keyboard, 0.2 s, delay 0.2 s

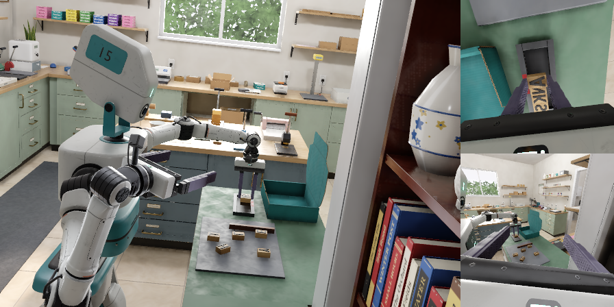R -63 374 1102, 52 7 85, 84 13 -52, 128. L 152 784 1983, 0 100 0, -100 0 2, 44. Base. Camera 1704, 3 29 96, 99 -10 0

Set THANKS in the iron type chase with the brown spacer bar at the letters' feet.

L> f4 x8
